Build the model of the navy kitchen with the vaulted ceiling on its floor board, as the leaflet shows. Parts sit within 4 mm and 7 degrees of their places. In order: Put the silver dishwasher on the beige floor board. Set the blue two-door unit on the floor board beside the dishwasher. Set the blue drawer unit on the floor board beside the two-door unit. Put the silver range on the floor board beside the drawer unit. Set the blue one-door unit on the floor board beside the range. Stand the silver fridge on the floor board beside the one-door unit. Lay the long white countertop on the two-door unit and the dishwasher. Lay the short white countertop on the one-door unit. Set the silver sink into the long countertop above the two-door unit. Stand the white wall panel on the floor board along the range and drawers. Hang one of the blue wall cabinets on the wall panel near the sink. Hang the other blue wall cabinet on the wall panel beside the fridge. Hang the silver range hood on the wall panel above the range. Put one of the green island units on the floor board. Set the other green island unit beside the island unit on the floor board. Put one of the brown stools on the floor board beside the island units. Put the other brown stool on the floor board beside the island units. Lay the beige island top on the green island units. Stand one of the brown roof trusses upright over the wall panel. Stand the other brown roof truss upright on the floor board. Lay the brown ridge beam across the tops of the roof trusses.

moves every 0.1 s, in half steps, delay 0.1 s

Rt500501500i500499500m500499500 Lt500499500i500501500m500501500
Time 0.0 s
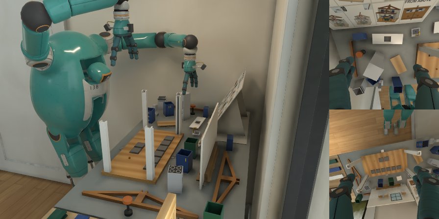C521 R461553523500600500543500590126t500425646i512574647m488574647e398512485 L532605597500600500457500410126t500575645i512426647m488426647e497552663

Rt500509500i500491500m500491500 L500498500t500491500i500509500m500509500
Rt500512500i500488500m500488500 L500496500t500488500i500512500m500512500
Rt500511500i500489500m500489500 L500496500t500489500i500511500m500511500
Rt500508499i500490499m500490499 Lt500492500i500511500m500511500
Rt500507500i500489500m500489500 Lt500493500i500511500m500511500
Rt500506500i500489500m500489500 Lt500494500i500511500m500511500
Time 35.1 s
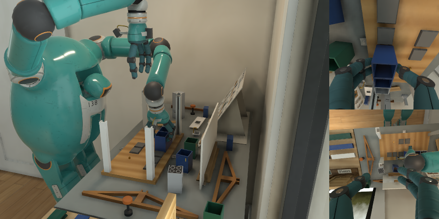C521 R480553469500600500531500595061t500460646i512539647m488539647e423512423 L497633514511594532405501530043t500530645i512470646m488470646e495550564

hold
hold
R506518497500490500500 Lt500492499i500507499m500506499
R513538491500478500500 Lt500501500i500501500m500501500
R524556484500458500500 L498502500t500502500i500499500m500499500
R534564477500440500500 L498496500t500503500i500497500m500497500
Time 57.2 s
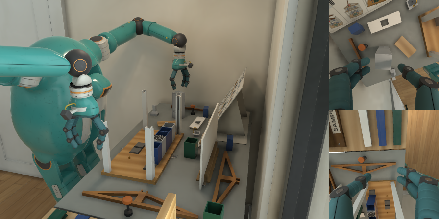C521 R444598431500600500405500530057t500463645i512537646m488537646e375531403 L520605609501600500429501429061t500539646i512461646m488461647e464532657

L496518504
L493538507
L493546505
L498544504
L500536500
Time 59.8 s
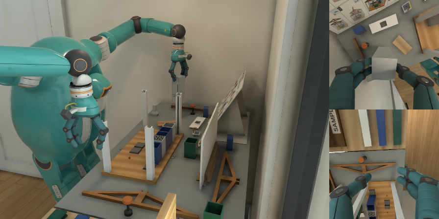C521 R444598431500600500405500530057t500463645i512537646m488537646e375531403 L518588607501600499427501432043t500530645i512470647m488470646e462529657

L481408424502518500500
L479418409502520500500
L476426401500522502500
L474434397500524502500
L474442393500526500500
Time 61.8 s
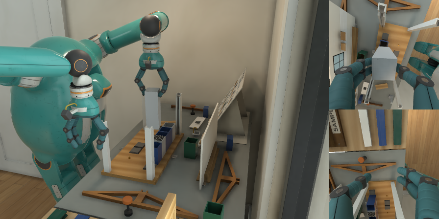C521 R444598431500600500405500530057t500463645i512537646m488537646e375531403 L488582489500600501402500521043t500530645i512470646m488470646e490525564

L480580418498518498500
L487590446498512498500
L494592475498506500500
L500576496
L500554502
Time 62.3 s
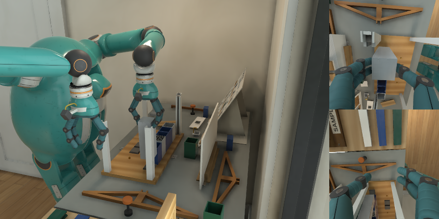C521 R444598431500600500405500530057t500463645i512537646m488537646e375531403 L485604477501600500405501530043t500530645i512470646m488470646e488538551

L500530502
L498512500500500500500
L500502500
hold
hold
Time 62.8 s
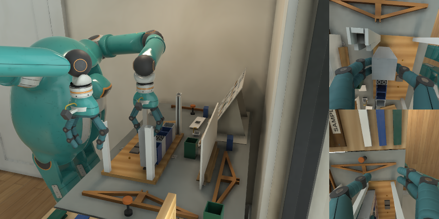C521 R444598431500600500405500530057t500463645i512537646m488537646e375531403 L485609477501600500405501530043t500530645i512470646m488470646e488541551

hold
hold
L505504509498500502500
L509510515496500504500
L507514511
L502512502
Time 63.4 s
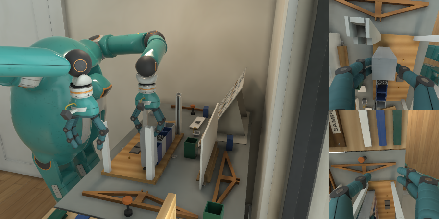C521 R444598431500600500405500530057t500463645i512537646m488537646e375531403 L486611479499600498405500530043t500530645i512470646m488470646e490542554

L498512500
L498512500
L500510500
L500508500
L500504500
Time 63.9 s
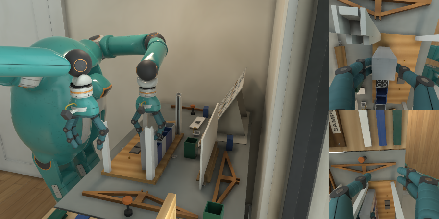C521 R444598431500600500405500530057t500463645i512537646m488537646e375531403 L486614479500600498405500530043t500530645i512470646m488470646e490544554

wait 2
Lt500492498i500506499m500506499
Lt500501500i500501500m500501500
Lt500502500i500499500m500499500
Lt500503500i500497500m500497500
Lt500503500i500496500m500496500
Lt500508500i500492500m500492500
Lt500507500i500494500m500494500
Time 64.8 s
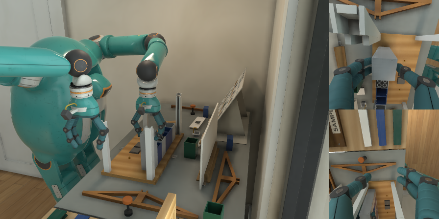C521 R444598431500600500405500530057t500463645i512537646m488537646e375531403 L486614479499600498405500530050t500534645i512467647m488466647e490544554

hold
hold
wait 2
L500498500
L500484500
L500460500
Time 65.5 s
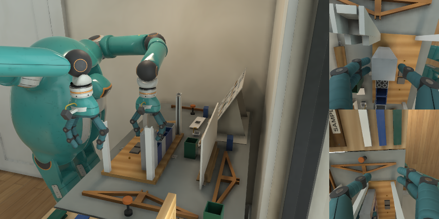C521 R444598431500600500405500530057t500463645i512537646m488537646e375531403 L486613479499600498405500530061t500540645i512462647m488461647e490543554

L509442515500488500500
L522438542500468500500e512452543
L538444568500446500500
L548458587502430500500
L551470595502424500500
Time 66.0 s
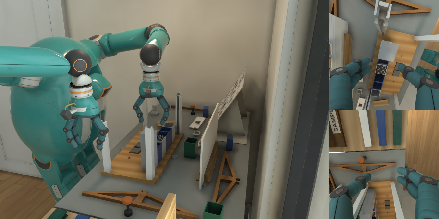C521 R444598431500600500405500530057t500463645i512537646m488537646e375531403 L492599489500600498400500501061t500540645i512462647m488461647e494532568

L553474598502422500500
L553478598502420500500
L551482595502422500500
L551482595502422500500e496476584
L551484595502422500500e490478581
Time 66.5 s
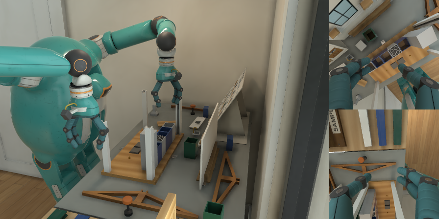C521 R444598431500600500405500530057t500463645i512537646m488537646e375531403 L506593516501600499425500434061t500540645i512462647m488461647e496526593

L551484595502420500500e488484579
L551488595502420500500e485488575
L553494596502422500500e483492571
L553498596500422500500e481496566
L553512596502422502500e484504561
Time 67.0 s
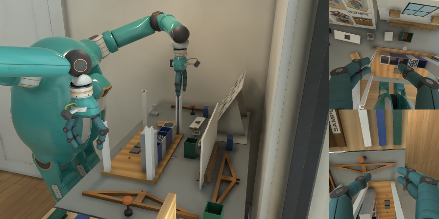C521 R444598431500600500405500530057t500463645i512537646m488537646e375531403 L520589542501600500490500400061t500540645i512462647m488461647e492523613

L553524596502422500500
L553538596502420500500
L551548595500422500500
L551560595500424500500
L548568589502426500500
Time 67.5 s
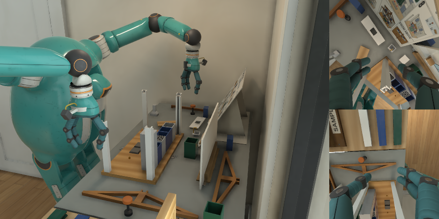C521 R444598431500600500405500530057t500463645i512537646m488537646e375531403 L535599568500600500560500420061t500540645i512462647m488461647e488528627

L544580581502432500500
L538592568500444500500e505534511
L525598549500462500500
L512596521500482498500
L503586506500494498500
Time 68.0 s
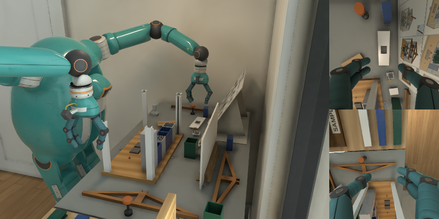C521 R444598431500600500405500530057t500463645i512537646m488537646e375531403 L545623586499600501591501459061t500540645i512462647m488461647e490539629

L500566500
L500544498
L500522498
hold
L500502500
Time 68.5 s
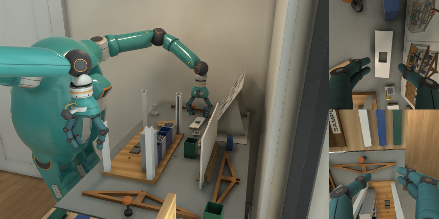C521 R444598431500600500405500530057t500463645i512537646m488537646e375531403 L545636587499600501592501460061t500540645i512462647m488461647e492544628

hold
hold
hold
L498518502
L497538506
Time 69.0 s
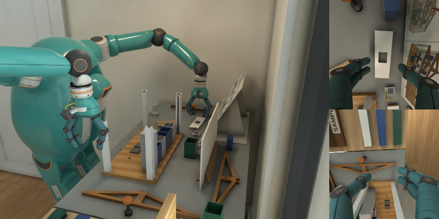C521 R444598431500600500405500530057t500463645i512537646m488537646e375531403 L545636587500600501592500460061t500540645i512462647m488461647e492545627

L497548508
L499542506
L500536504
L500526500
L500514500
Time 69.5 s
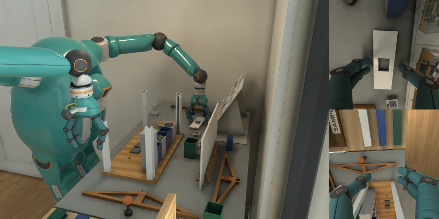C521 R444598431500600500405500530057t500463645i512537646m488537646e375531403 L544647588500600501592501460061t500540645i512462647m488461647e493551626

hold
L498502500502500500500
hold
hold
Lt500496500i500504500m500504500
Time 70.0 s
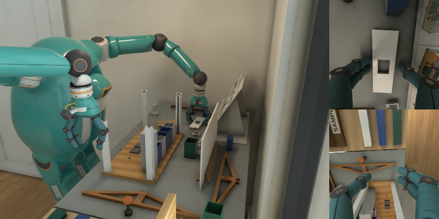C521 R444598431500600500405500530057t500463645i512537646m488537646e375531403 L544648588500600501592501460062t500540645i512462647m488461646e493551626

Lt500489500i500511500m500511500
Lt500495500i500504500m500504500
L500502502t500489499i500507499m500508499
L500498502t500485497i500510498m500511498
L500478502
L500450500t500488497i500511498m500511498
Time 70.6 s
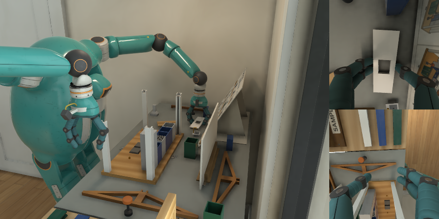C521 R444598431500600500405500530057t500463645i512537646m488537646e375531403 L544648588500600501592501460044t500530645i512470646m488470646e493550626

L500418500t500487497
L500400498e485444515
L498390496e483440512
L497384494e481444512
L488384481e481448508
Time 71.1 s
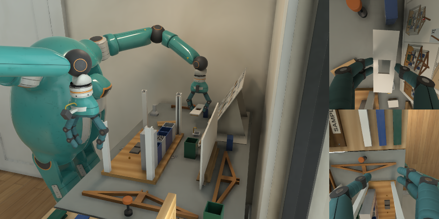C521 R444598431500600500405500530057t500463645i512537646m488537646e375531403 L544623587500600501592501460043t500530645i512470646m488470646e489536631

L479390468e484450502
L470394457500498500500
L465404446
L456416433500498502500
L447436422500496502500
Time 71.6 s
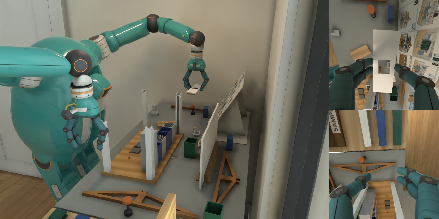C521 R444598431500600500405500530057t500463645i512537646m488537646e375531403 L537594576500600501592500461043t500530645i512470646m488470646e485524629

L440460412500496500500
L435480403500496502500e511474453
L433496401500496502500e516478441
L431502401500496502500e516482439
L433508403500496502500
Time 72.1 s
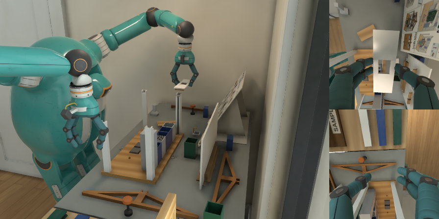C521 R444598431500600500405500530057t500463645i512537646m488537646e375531403 L519587551499600501594501465043t500530645i512470646m488470646e488518616

L435512403498496500500
L438532412498496500500
L445558424500496502500
L465586450
L482604474e520542462
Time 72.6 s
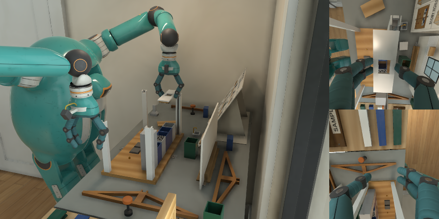C521 R444598431500600500405500530057t500463645i512537646m488537646e375531403 L503597528499600501595502468043t500530645i512470646m488470646e493520598

L495604491e518544476
L498594498498500500500e516544483
L498574502e513538489
L500550500
L500530500
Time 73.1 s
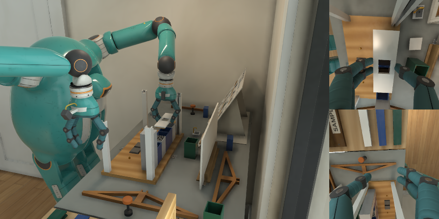C521 R444598431500600500405500530057t500463645i512537646m488537646e375531403 L502621526499600501595501468043t500530645i512470646m488470646e497531593

L502514502
hold
L500500500
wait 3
L498504502500500498500
L496510504500498496500
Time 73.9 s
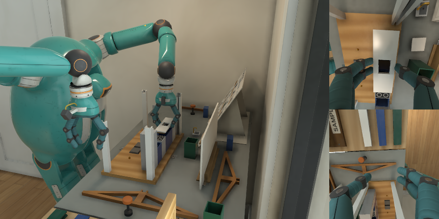C521 R444598431500600500405500530057t500463645i512537646m488537646e375531403 L502624526499600500595501468043t500530645i512470646m488470646e498532593

L498512504
L500512502
L500514500
L500514500
L500512500
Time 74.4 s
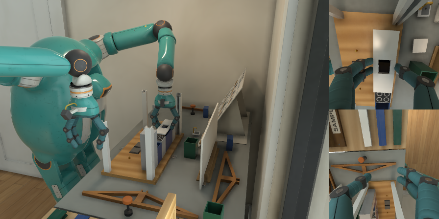C521 R444598431500600500405500530057t500463645i512537646m488537646e375531403 L501627527501600501595500469043t500530645i512470646m488470646e498533592

L500510500
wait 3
Lt500493498i500505499m500505499
Lt500499500i500501500m500501500
Lt500501500i500498500m500498500
Lt500502500i500497500m500497500
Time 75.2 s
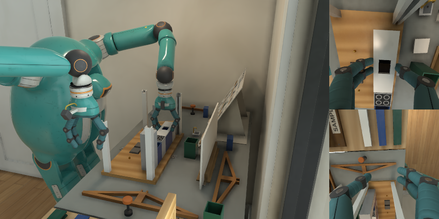C521 R444598431500600500405500530057t500463645i512537646m488537646e375531403 L501629527501600501595500469045t500532645i512470646m488470646e498534592

Lt500503500i500496500m500496500
Lt500505500i500495500m500495500
Lt500505500
Lt500503500i500497500m500497500
hold
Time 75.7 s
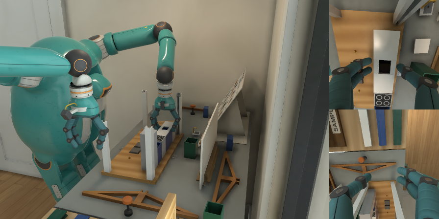C521 R444598431500600500405500530057t500463645i512537646m488537646e375531403 L501629527501600501595500469057t500538645i512464646m488464646e498534592

hold
L500498500
hold
L500484500
L500460500
L510450501500488500500
L528456501500464500500
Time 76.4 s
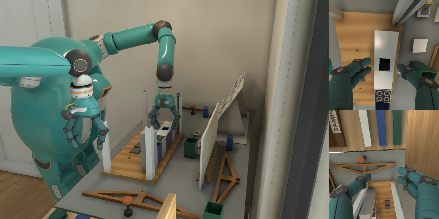C521 R444598431500600500405500530057t500463645i512537646m488537646e375531403 L502623527501600501595500470057t500538645i512464646m488464646e497530594

L544470498500442500500
L552484499502428500500
L556494500502422498500e497494486
L556500500502420498500e500498482
L557508498500420498500e502506482
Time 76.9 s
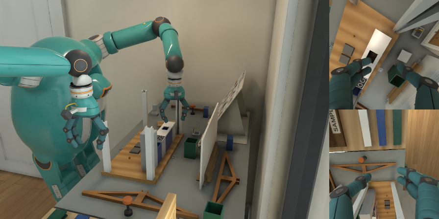C521 R444598431500600500405500530057t500463645i512537646m488537646e375531403 L514617527501600501596499530057t500538645i512464646m488464646e496528592

L556520500500420500500e506516478
L558524500500420498500
L556530500502422498500
L554538499502426500500
L548546499502432500500
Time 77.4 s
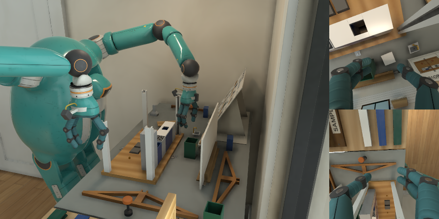C521 R444598431500600500405500530057t500463645i512537646m488537646e375531403 L530623526500600502550498587057t500538645i512464646m488464646e498535585

L534550499500450498500
L516550500500476498500
L504540500
L500522500
hold
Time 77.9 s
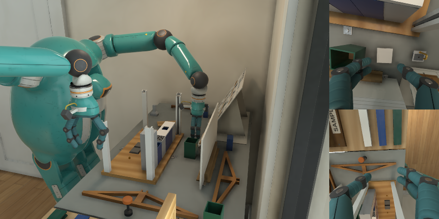C521 R444598431500600500405500530057t500463645i512537646m488537646e375531403 L536635526499600502522498598057t500538645i512464646m488464646e499543581

L500502500500500500500
hold
hold
hold
L500518502
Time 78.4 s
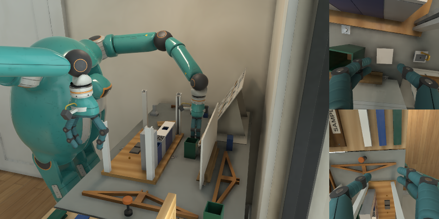C521 R444598431500600500405500530057t500463645i512537646m488537646e375531403 L536636526500600502522498598057t500538645i512464646m488464646e499543581

L498538504
L498548504
L500544500498500498500
L500536500
L498528500
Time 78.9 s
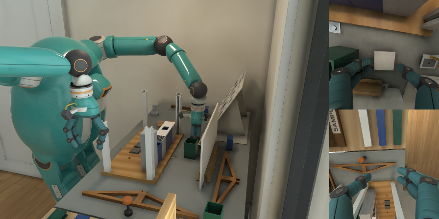C521 R444598431500600500405500530057t500463645i512537646m488537646e375531403 L536646527500600501522499597057t500538645i512464646m488464646e499550580

L500514500
L500504500
Lm500499501
Li500499501
Lt500496501i500504501m500504501
Lt500495500i500505500m500505500
Lt500495500i500505500m500505500
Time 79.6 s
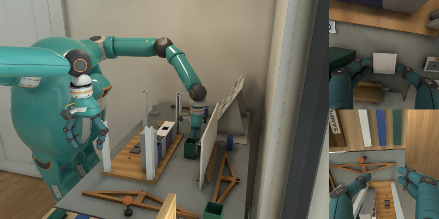C521 R444598431500600500405500530057t500463645i512537646m488537646e375531403 L535648527501600501522499597054t500536646i512465647m488465647e499551579

Lt500495500i500505500m500505500
Lt500495500i500505500m500505500
Li500505500m500505500
Li500502500m500502500
Lt500493498i500505499m500505499
Lt500488497i500509498m500509498
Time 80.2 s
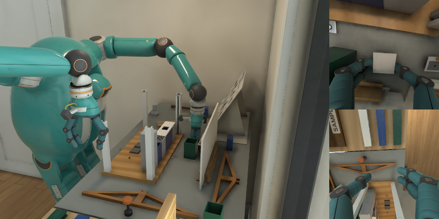C521 R444598431500600500405500530057t500463645i512537646m488537646e375531403 L535648526501600501522499597046t500531646i512469647m488468647e499551579

Lt500487497i500511498m500510498
L500500502t500487497i500511498m500511498
L500482502
L500456502i500511498
L496428496500504500500
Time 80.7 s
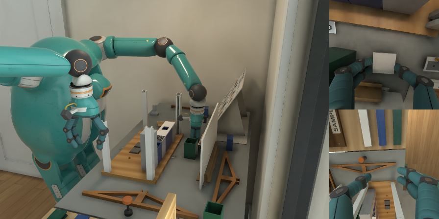C521 R444598431500600500405500530057t500463645i512537646m488537646e375531403 L535645527500600501522499597043t500530645i512470647m488469646e499548580

L487414489502514500500
L467418473502536500500
L446430457500556502500
L437448450500568502500
L435464447500572500500
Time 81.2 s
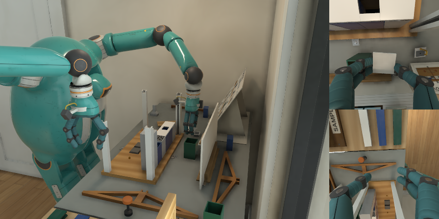C521 R444598431500600500405500530057t500463645i512537646m488537646e375531403 L527625520501600502551498586043t500530645i512470647m488469646e497535580

L433478447500572500500
L431486445500572502500
L435492447500570502500
L433498447498572502500
L433500447498572500500
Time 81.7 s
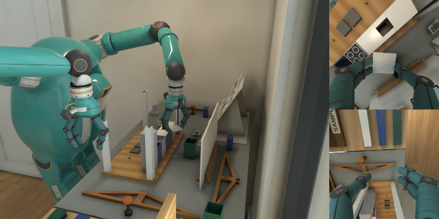C521 R444598431500600500405500530057t500463645i512537646m488537646e375531403 L509620505502600501594498535043t500530645i512470647m488469646e495533572

L435502447498570500500
L442504452500562500500e486504456
L450506461500554502500e486504460
L463512470498540500500e491508471
L476516480498526500500
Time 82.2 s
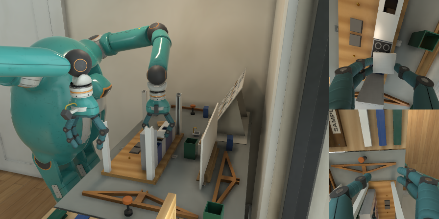C521 R444598431500600500405500530057t500463645i512537646m488537646e375531403 L493621493502600500597498477043t500530645i512470647m488469646e492534562

L487514491500514500500
hold
hold
hold
L500502500
hold
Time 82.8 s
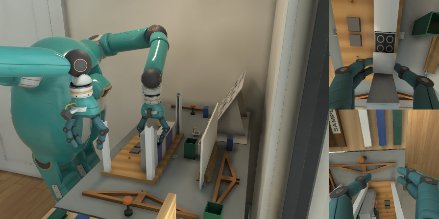C521 R444598431500600500405500530057t500463645i512537646m488537646e375531403 L490623491502600500595498469043t500530645i512470647m488469646e492536560

hold
hold
L497506492502498502500
L495512485502496502500
L497514488
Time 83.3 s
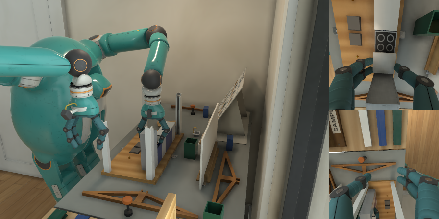C521 R444598431500600500405500530057t500463645i512537646m488537646e375531403 L490625489501600501595499470043t500530645i512470647m488469646e491537558

L501512494
L500512498
L500514500
L500512502
L500510502
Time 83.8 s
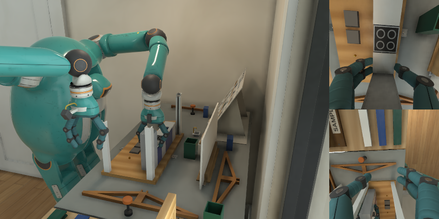C521 R444598431500600500405500530057t500463645i512537646m488537646e375531403 L490628489501600501596499470043t500530645i512470647m488469646e491540557

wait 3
Lt500493498i500506499m500505499
Lt500500501i500501500m500501500
L500502500t500502500i500498500m500498500
Lt500502500i500497500m500497500
Lt500503499i500496500m500496500
Lt500506500i500495500m500494500
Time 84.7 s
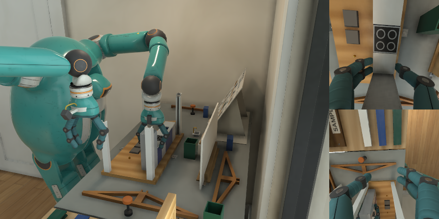C521 R444598431500600500405500530057t500463645i512537646m488537646e375531403 L490629489501600501596499470048t500532646i512468647m488467646e491540557

Lm500497500
Lm500498500
hold
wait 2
L500498500
L500484500
